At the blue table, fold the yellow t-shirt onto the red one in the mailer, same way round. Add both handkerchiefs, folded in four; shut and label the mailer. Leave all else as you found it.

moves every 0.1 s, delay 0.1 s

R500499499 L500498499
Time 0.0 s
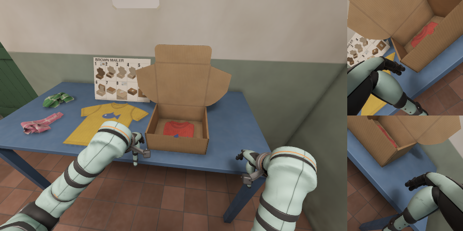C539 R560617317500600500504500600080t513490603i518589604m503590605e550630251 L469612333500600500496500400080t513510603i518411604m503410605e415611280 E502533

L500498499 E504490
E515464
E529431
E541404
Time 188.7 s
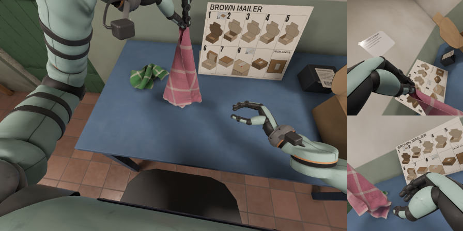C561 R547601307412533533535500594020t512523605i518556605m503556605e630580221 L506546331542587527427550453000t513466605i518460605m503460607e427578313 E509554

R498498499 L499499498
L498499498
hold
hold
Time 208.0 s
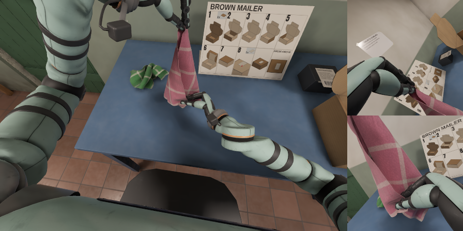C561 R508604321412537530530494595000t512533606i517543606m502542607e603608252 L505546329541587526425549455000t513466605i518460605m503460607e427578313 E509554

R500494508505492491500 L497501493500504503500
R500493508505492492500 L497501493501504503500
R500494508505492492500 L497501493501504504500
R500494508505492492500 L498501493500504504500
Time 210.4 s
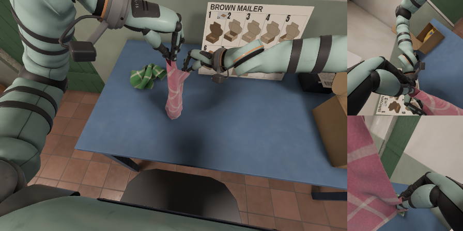C561 R509594344450586506444463574000t511534606i517543606m502542607e603538289 L499554314523595520405526485000t512466605i518460605m503459607e419571313 E509554

hold
hold
hold
L501499499
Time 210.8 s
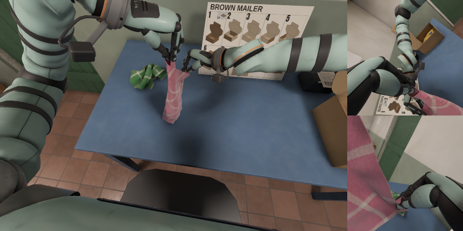C561 R509594344450587506444463574000t511534606i517543606m502542607e602538289 L499554314523595519405526485000t512466605i518460605m503459607e419571313 E509554

hold
hold
hold
R499495502502497496500 L499501496501502502500
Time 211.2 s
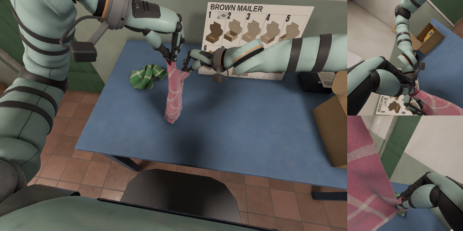C561 R509594344450587505444463574000t511534606i517543606m502542607e602538289 L499554314523595519405526485000t512466605i518460605m503459607e419571313 E509554

R498492505505493493500 L498504494501504503500
R496490507505492492500 L497506494501504503500
R496489507505492491500 L497508494501503503500
R497489507505493491500 L498508493500504503500
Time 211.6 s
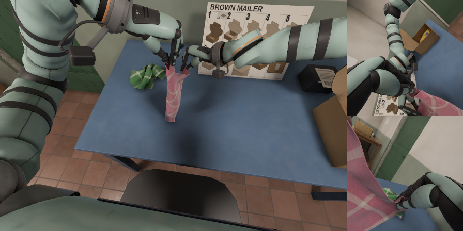C561 R508592346457590506435465568000t511534606i517543606m502542607e596528291 L499556313520596520403522489000t512466605i518460605m503459607e418571313 E509554

R497489507505493492500 L498508493500504503500
R497489506505492492500 L499508494501503503500e501507498
R497489506505492491500 L499507494501504504500e502506499
R497490506505492491500 L498507494500504504500
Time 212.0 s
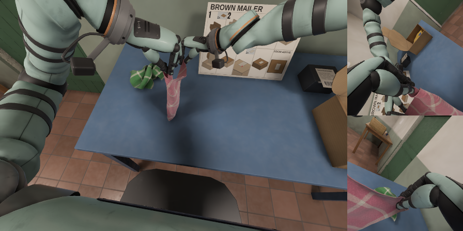C561 R507588350468594509424469556000t511534606i517543606m502542607e584515291 L498560310517597520402518494000t512466605i518460605m503459607e418573312 E509554

R496490506505492491500 L498508494500503503500
R496490506505493491500 L498508494501503503500
R497489506505493492500 L498508494501504503500
R497489506506492492500 L499508493500504503500
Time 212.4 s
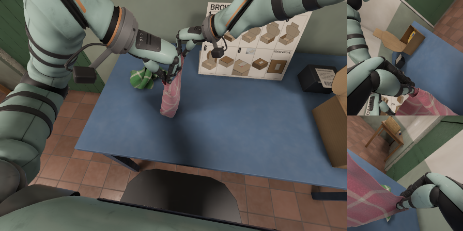C561 R506584353480597513414476545000t511535606i517543606m502542607e572506290 L497565308513597520401513500000t512466605i518460605m503459607e417575311 E509554

R497490507506492491500 L499508493500504503500
R497490506505493491500 L499508494501504504500
R497490506505493492500 L498508494501504504500
R497490506505492492500e487501501 L498507494500503503500
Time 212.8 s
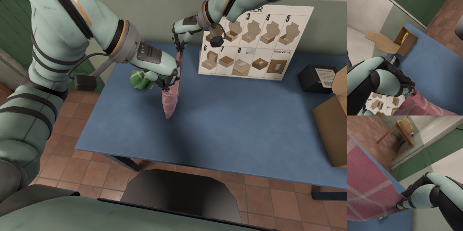C561 R505580357491598519406485532000t511535606i517543606m502542607e563502289 L496569306509598520400508506000t512466605i518460605m503459607e417576311 E509554

R497490506505492492500e491503502 L499507494500503503500
R497491506505493492500e491503502 L499507494501504503500
R498492505504494493500e492503502 L499507494501503503500
R499493503503495495500e495503502 L500505495500502502500
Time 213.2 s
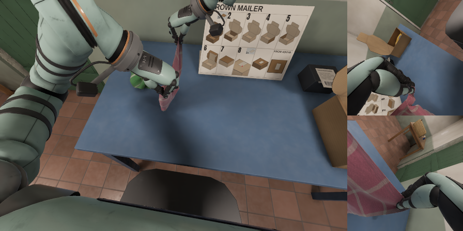C561 R504577360500597526402495520000t511535606i517543606m502542607e558502289 L495573304505598520401503512000t511466605i518460605m503459607e416577310 E509554

R499494501503496496500e497503502 L500502496500502501500
hold
R501498500 L501499498
hold
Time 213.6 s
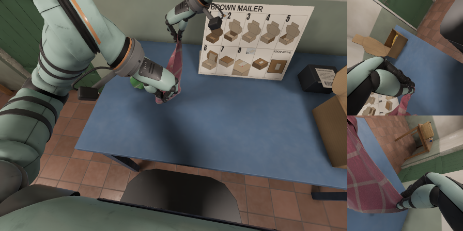C561 R503575362505596529401501514000t511535606i517543606m502542607e556502289 L494575303504598520401501514000t511466605i518460605m503459607e416578310 E509554

R501499499
hold
hold
hold
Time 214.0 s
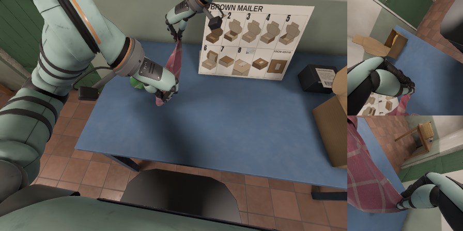C561 R503575362505596529401500514000t511535606i517543606m502542607e556502289 L494575303504598520401501514000t511466605i518460605m503459607e416578309 E509554

hold
hold
hold
hold
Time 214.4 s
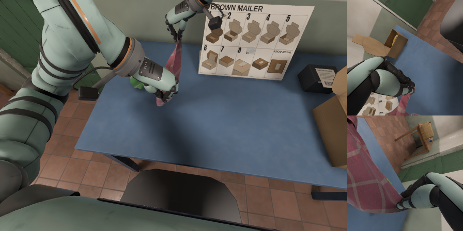C561 R503575362505596529401500514000t511535606i517543606m502542607e556502289 L494575303504598520401501514000t511466605i518460605m503459607e416578309 E509554

hold
hold
hold
hold
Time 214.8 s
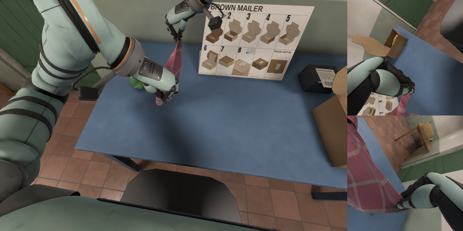C561 R503575362505596529401500514000t511535606i517543606m502542607e556502289 L494575303504598520401501514000t511466605i518460605m503459607e416578309 E509554

hold
hold
hold
hold
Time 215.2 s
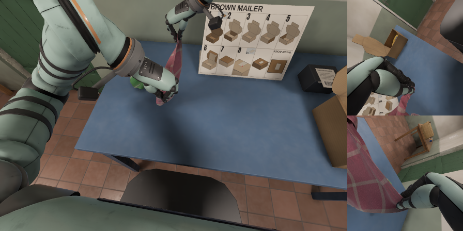C561 R503575362505596529401500514000t511535606i517543606m502542607e556502289 L494575303504598520401501514000t511466605i518460605m503459607e416578309 E509554

L500500499
R500501498 L500503499499500501500
R500504498 L500507499497500501500e501512495
R499506498 L499512500496500501500
R499508498 L499516501495500501500
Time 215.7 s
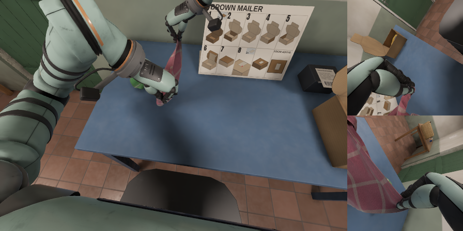C561 R503576362505596529401500514000t511535606i517543606m502542607e556503290 L494577303503598518401501515000t511466605i518460605m503459607e416581309 E509554

R499509498 L500518500495500501500
R500509498 L501517500495500501500
R503510498 L503516499496500501500
R507511497 L505516499e506519491
